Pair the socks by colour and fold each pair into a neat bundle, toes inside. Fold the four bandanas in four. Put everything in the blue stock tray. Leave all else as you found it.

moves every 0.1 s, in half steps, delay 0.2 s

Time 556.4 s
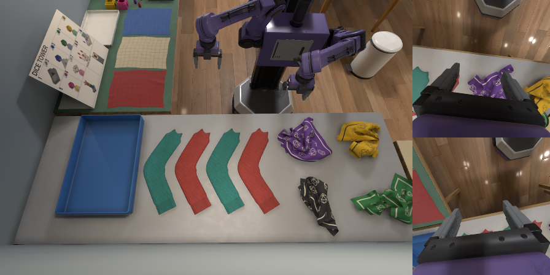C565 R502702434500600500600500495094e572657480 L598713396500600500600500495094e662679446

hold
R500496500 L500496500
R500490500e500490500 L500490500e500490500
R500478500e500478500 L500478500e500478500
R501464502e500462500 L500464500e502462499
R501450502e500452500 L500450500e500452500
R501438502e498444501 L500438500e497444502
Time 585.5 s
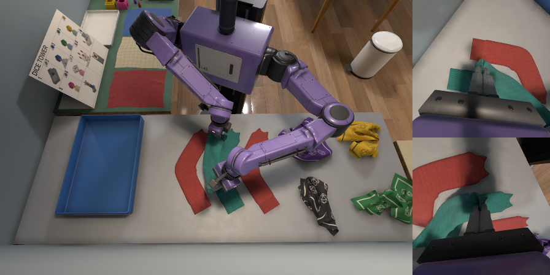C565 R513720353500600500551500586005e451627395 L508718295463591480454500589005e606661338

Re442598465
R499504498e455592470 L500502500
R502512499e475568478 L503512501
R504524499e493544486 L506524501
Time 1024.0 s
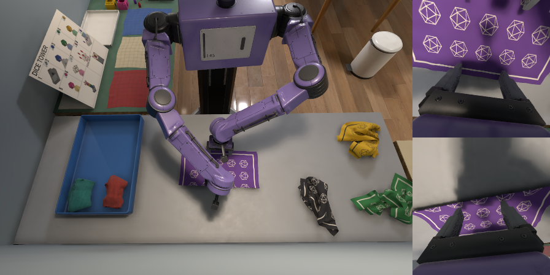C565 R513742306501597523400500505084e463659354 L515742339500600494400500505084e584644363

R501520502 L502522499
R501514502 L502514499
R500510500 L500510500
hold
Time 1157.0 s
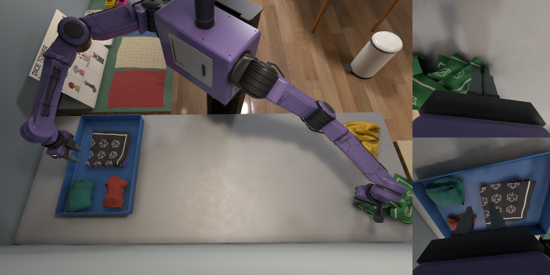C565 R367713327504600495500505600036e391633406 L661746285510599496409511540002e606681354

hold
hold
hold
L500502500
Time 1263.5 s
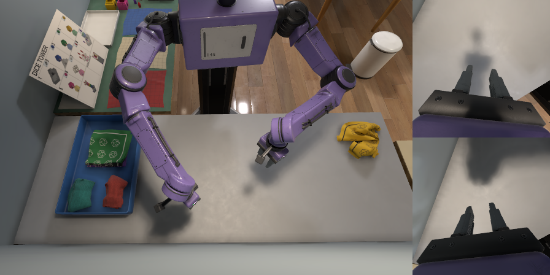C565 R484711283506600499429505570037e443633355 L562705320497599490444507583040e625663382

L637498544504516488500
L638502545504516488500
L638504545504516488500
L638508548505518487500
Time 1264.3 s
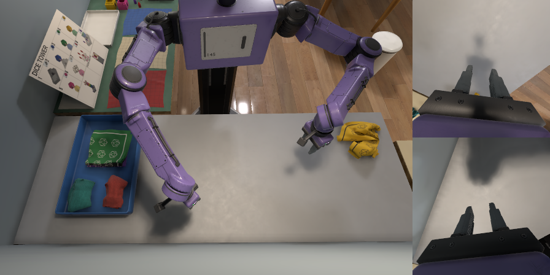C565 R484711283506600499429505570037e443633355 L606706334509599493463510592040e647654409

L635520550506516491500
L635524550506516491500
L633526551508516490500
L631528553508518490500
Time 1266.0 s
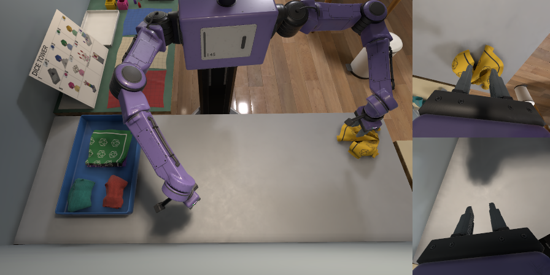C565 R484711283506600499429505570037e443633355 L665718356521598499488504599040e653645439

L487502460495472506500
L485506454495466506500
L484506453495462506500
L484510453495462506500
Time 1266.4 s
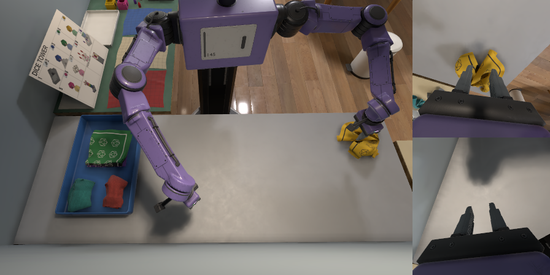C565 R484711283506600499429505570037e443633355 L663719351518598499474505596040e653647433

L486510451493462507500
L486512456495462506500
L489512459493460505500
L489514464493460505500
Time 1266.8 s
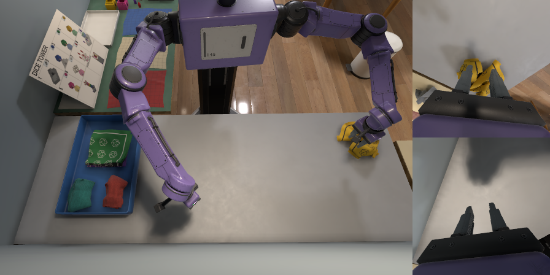C565 R484711283506600499429505570037e443633355 L660721343514599500454507588040e652649425

L490516465493460505500
L491516470495460503500
L492518471495460503500
L495518475495460503500
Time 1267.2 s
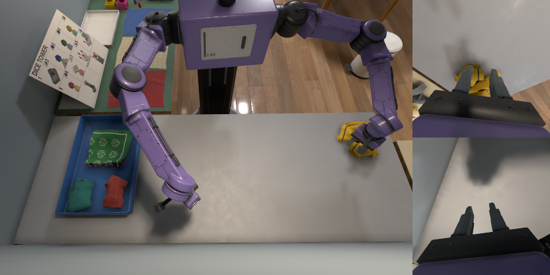C565 R484711283506600499429505570037e443633355 L659723337511599500435508575040e651651419

L495520479495462503500
L496520483495462503500
L496520488497460502500
L498520490497460502500
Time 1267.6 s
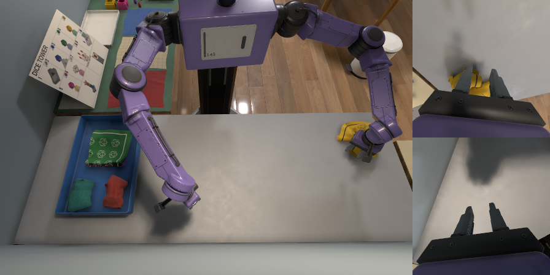C565 R484711283506600499429505570037e443633355 L658726333509600500419508559040e650653415

L498522494496460501500
L501524497496458501500e496518498
L500528500494454499500
L501532502496452501500
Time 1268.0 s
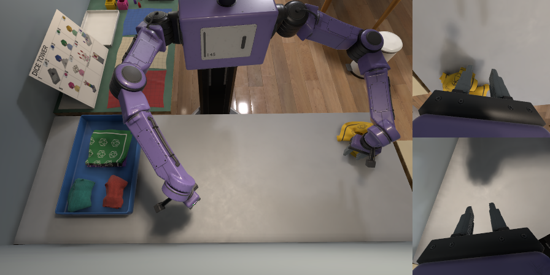C565 R484711283506600499429505570037e443633355 L658730332509600500408508538040e649655414

L502536503496450498500
L506536505497454499500
L507534507497462499500
L512530511497474499500
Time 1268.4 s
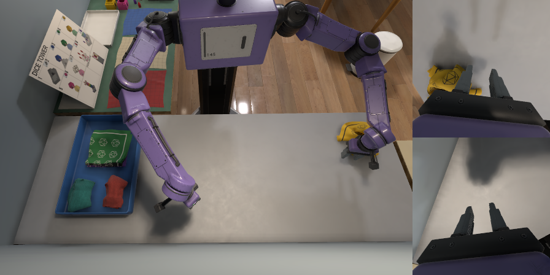C565 R484711283506600499429505570037e443633355 L658735332509600500401509512040e648658413

L515524514497486499500
L522516521
L528512527
L533508530
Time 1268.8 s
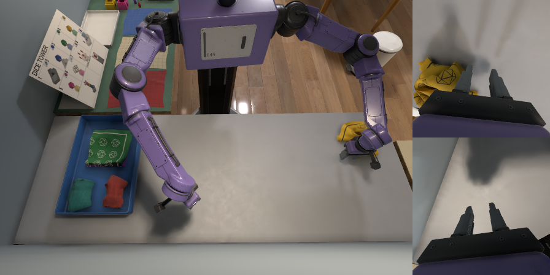C565 R484711283506600499429505570037e443633355 L660740334509600500400509500040e648659414

L534506532
L533506530
L531506527
L524508520
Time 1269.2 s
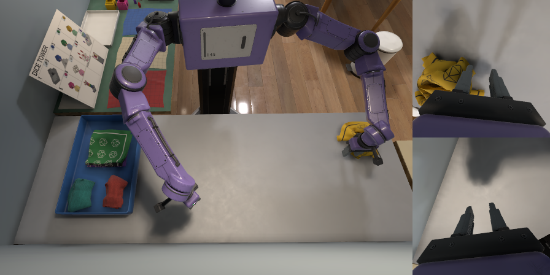C565 R484711283506600499429505570037e443633355 L666741339509600500400509500040e649658418

L519508516
hold
L503504505
hold
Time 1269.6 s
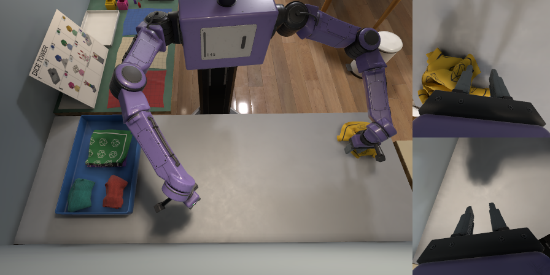C565 R484711283506600499429505570037e443633355 L669742342509600500400509500040e650657419

hold
hold
L503500505
L507502510
L510506515
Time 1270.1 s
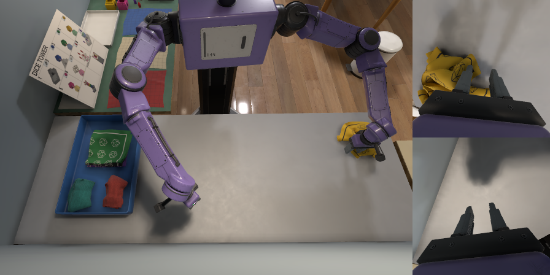C565 R484711283506600499429505570037e443633355 L669743343509600500400509500040e650657420

L511510516
L512514514
L510518508
L507518503
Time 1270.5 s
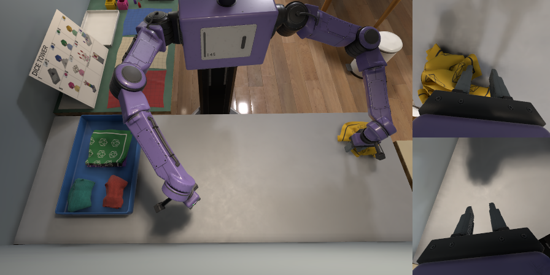C565 R484711283506600499429505570037e443633355 L671744345509600500400509500040e650657421

L503514501
L502510499
L502508499
L500506500
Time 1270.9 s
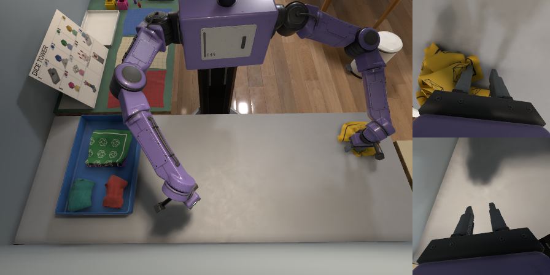C565 R484711283506600499429505570037e443633355 L672746345509600500400509500040e650658420

L500506500
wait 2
L501500502500502500500
L502496503500506500500
L502490506500510500500
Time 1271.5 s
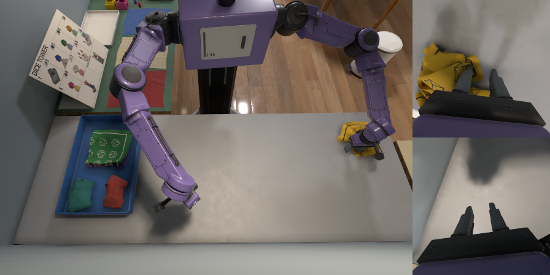C565 R484711283506600499429505570037e443633355 L672747345509600500400509500040e650658420

L503486508500516500500
L502488510500522500500
L504496512500526500500
L502506510500522500500
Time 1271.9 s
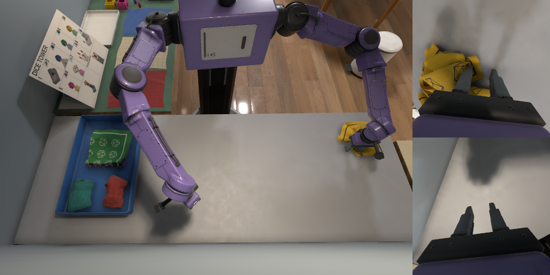C565 R484711283506600499429505570037e443633355 L672745346509600499401509506040e651657422

L503510508500516500500
L501510504
L501508502
L501508502
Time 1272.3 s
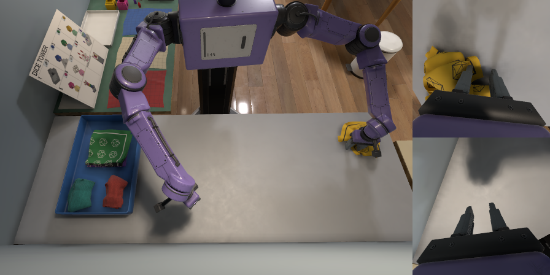C565 R484711283506600499429505570037e443633355 L673746347508600498402509518040e651656423

hold
L500506500
hold
hold
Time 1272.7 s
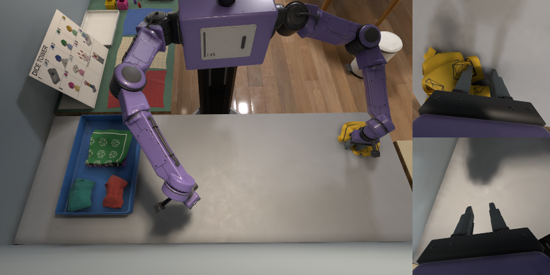C565 R484711283506600499429505570037e443633355 L673747348508600498402509519040e651657423

L503506501500500500495
L506506501500500500489
L509506499
L510504498502500499494
L513504498
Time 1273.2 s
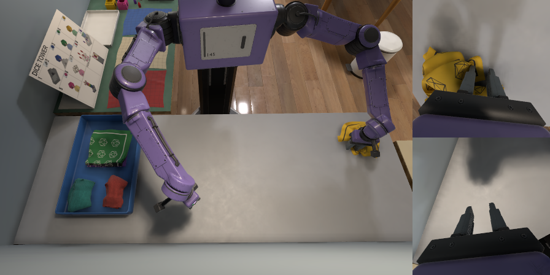C565 R484711283506600499429505570037e443633355 L673747348508600498402508519029e651657423

L512504499499500498493
L512504499
L510504498499500498494
L510504498
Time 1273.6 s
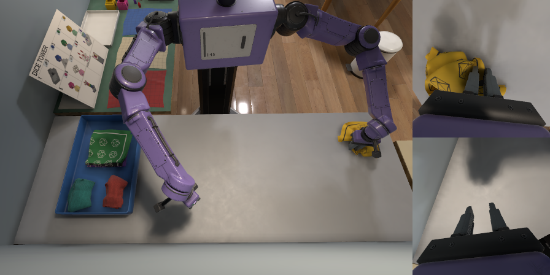C565 R484711283506600499429505570037e443633355 L674747348508600498402509519016e651657422

L509504496500500500497
L509504499
L509504499501500502495
L509504499
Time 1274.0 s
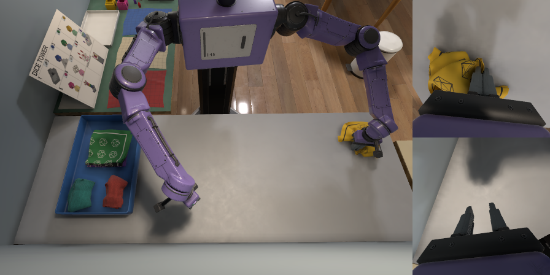C565 R484711283506600499429505570037e443633355 L676747347509600498402509519005e650657422

L509504499
L506504498
hold
hold
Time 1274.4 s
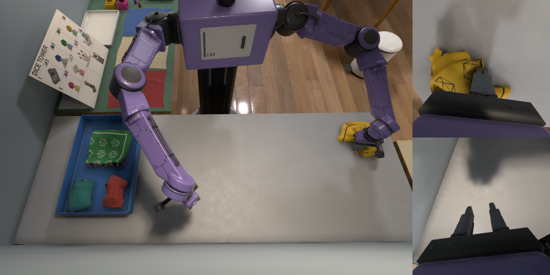C565 R484711283506600499429505570037e443633355 L677747347508600498402508519002e650657421

hold
R501496502501500497500 L500484500500502500500
R502492506504502495503 L499462498500504500500
R501486512508504490500 L495430496500506500500
R499482516510506486500 L487404495500508500500
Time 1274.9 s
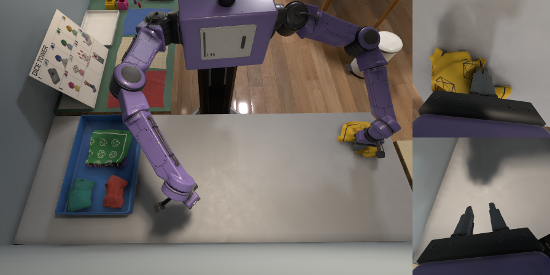C565 R485710284507600499429505570040e442633355 L678745347508600498402509520002e651657422

R496480519512506482500 L481384494500512500500
R499482523514508478500 L475372493502516499500
R502486523517508476500 L472368491500520500500
R504488527519508475500 L466366490501522502500
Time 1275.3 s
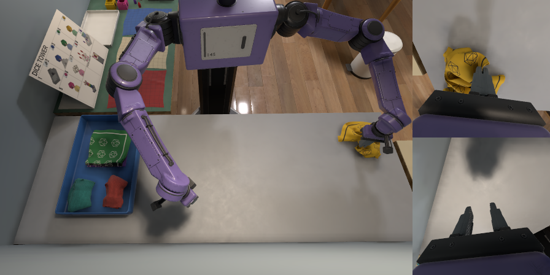C565 R484707286516599505432507573040e438632356 L675728346509600497404509525002e652651426

R504490527522508472500 L460366489499524503500
R505490528522506472500 L453366489499526503500
R504492527524506471500 L448368488498528501500
R505494525523506474500 L442374487498530501500
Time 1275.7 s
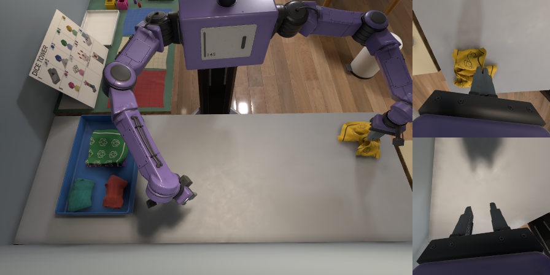C565 R485706291531594515437508577040e434634357 L669706344508600496408509537002e653646429

R505498525523508474500 L438380484498532504500
R507498524522508475500e490516500 L434388482498532504500e499496481
R506500523518508477500e483522504 L426394481496532505500
R508498521517508479500e483522504 L418398479497534507500
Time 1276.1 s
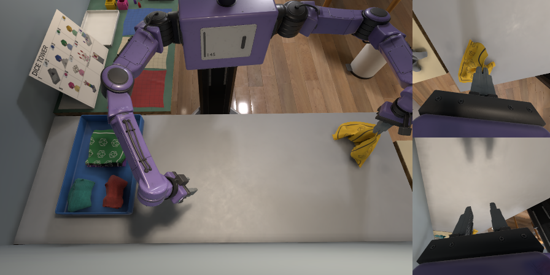C565 R486705295545586525441507580040e432638357 L660687342506600493415509552002e653644429

R506500520518506480500e485528506 L411400477496536508500
R508500521516506481500 L401402474495538511500e491490452
R508500519516506481500e489520505 L393406472494538512500e488490448
R508502519515506483500 L387410471494540512500e485492440
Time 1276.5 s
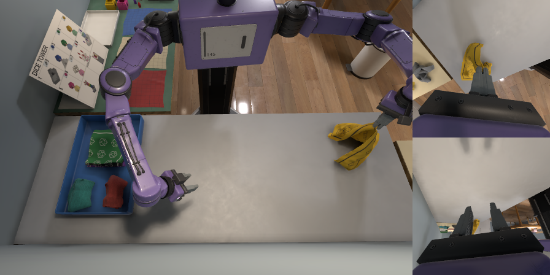C565 R487705298555577531445506583040e430642358 L646670338501599490427507568002e652642423

R510498518515506483500 L383414472492540513500e483488441
R509498516515506483500 L379418472492540513500
R507500517515506483500 L377426473492538513500
R509500516515506483500 L375432475492536513500
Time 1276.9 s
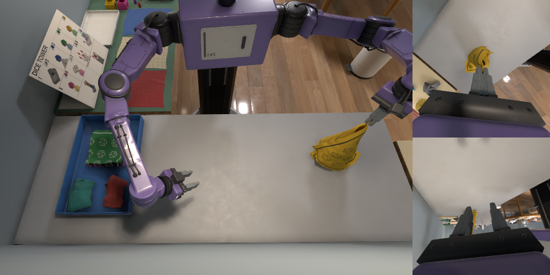C565 R489705301564569535449504586040e428644359 L627656334491599487443506582002e649640413

R509502516512508482500 L375440475492534513500
R509500513512508482500 L375444477494534512500
R507500514510508483500 L376450479494532512500
R509500513510506483500 L374452483495532511500
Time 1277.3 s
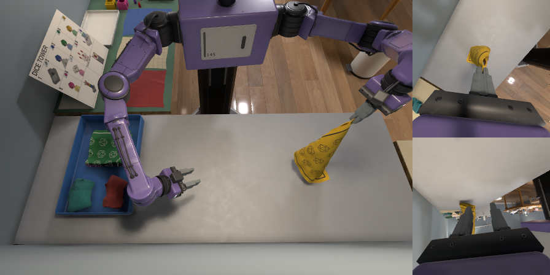C565 R490705304571560537452503588040e426647360 L607645329482597485460506591002e645637403

R506500513510506483500 L374456483495530511500
R508502512512506482500 L369458484495530511500
R508502512512506482500 L368462485496528512500
R508504512512506482500 L365464484496528512500
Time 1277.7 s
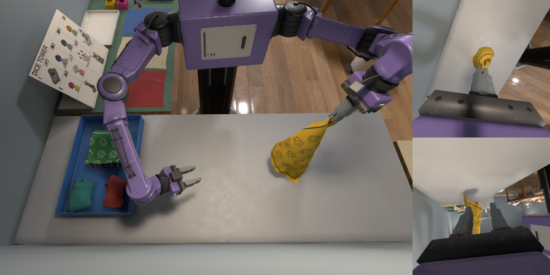C565 R492705306578550537456502590040e424650361 L586638327474596487476507597002e637633392

R508504512510506483500 L363468485498526511500
R507504510510506483500 L363470488498526511500
R508502509509506484500 L366476489498524511500
R507504507507506485500 L374480490498522511500
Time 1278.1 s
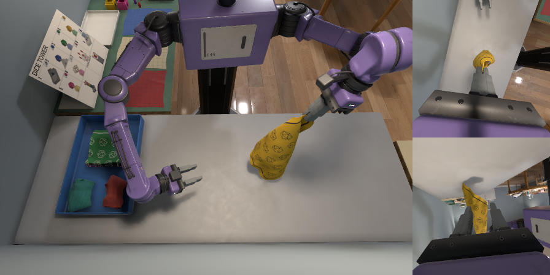C565 R493705307584540537459501591040e423653362 L564632324467594490491507599002e626630381

R507502507506506488500 L394488491500518510500
R506502505505504489500 L416492495500514510500
L449496496
L476498500499504503500
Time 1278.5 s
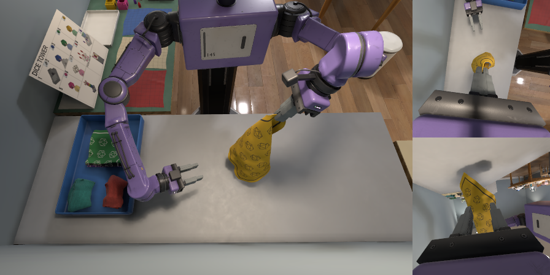C565 R494706308588532536462500593040e423656363 L546630323461592494502507600002e615629374

hold
hold
hold
hold
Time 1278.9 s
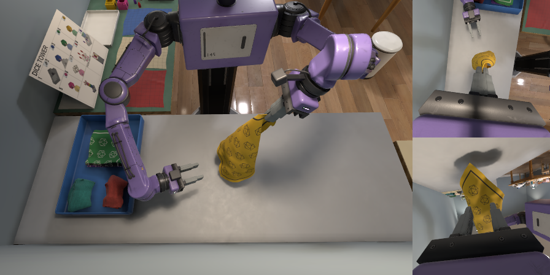C565 R494706309588531536462500593040e423657363 L542630323460591495503507600002e613629373

hold
hold
hold
hold
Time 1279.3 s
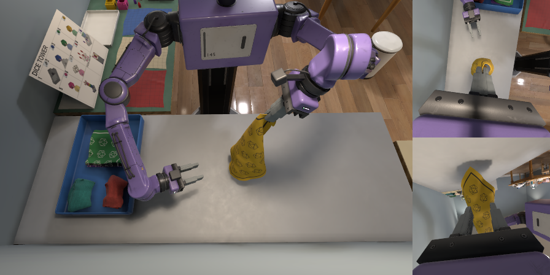C565 R494706309588531536462500593040e423657363 L542630323460592495503507600002e613629373

hold
hold
hold
hold
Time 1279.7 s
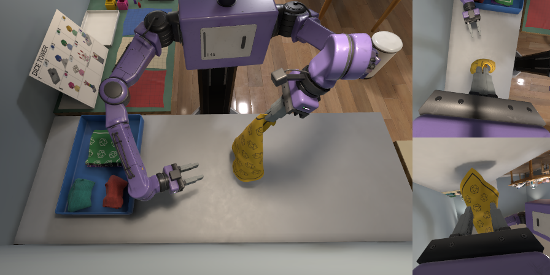C565 R494706309588531536462500593040e423657363 L542630323460592495503507600002e613629373

hold
hold
hold
hold
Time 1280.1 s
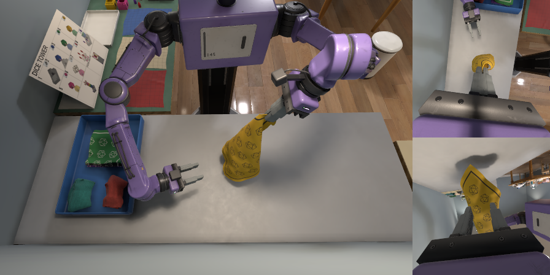C565 R494706309588531536462500593040e423656363 L543630323460592495503507600002e613629373

hold
hold
hold
hold
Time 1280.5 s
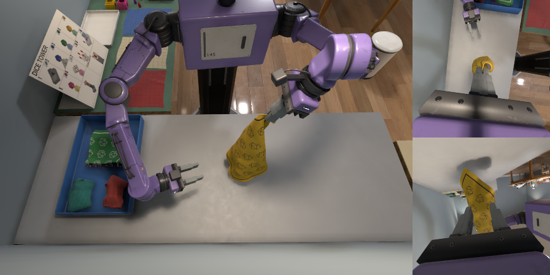C565 R494706309588531536462500593040e423656363 L542630323460592495503507600002e613629373

hold
hold
hold
hold
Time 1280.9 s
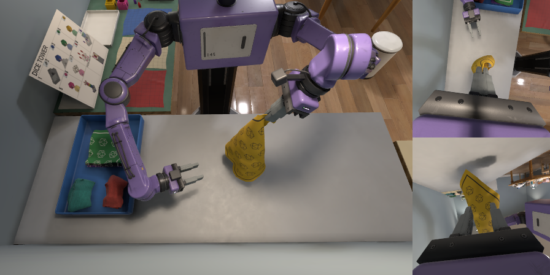C565 R494706309588531536462500593040e423656363 L542630323460592495503507600002e613629373

hold
hold
hold
hold
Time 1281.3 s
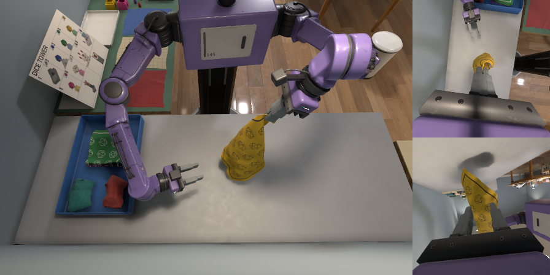C565 R494706309588531536462500593040e423657363 L542630323460592495503507600002e613629373

hold
hold
hold
hold
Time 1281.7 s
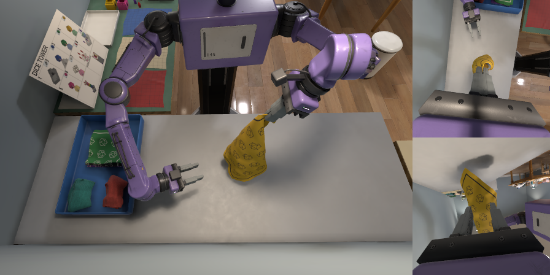C565 R494706309588531536462500593040e423656363 L542630323460592495503507600002e613629373

hold
hold
hold
hold
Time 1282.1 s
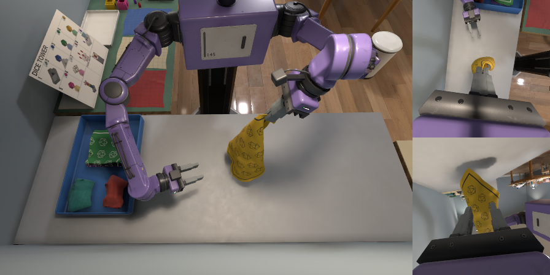C565 R494706309588531536462500593040e423656363 L542630323460592495503507600002e613629373

hold
hold
hold
hold
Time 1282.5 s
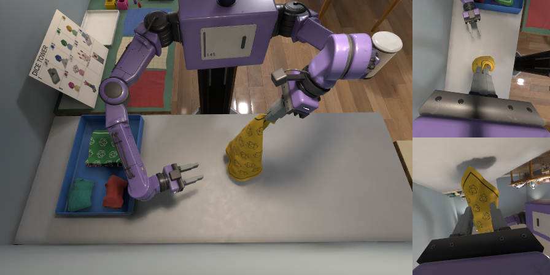C565 R494706309588531536462500593040e423656363 L542630323460592495503507600002e613629373

hold
hold
hold
hold
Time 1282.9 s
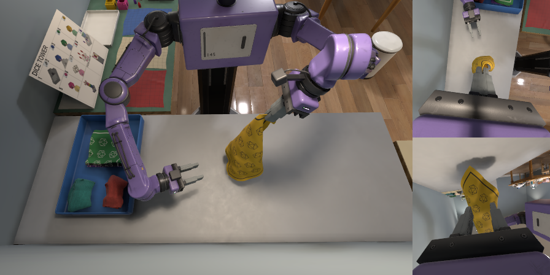C565 R494706309588531536462500593040e423656363 L542630323460592495503507600002e613629373

hold
hold
hold
hold
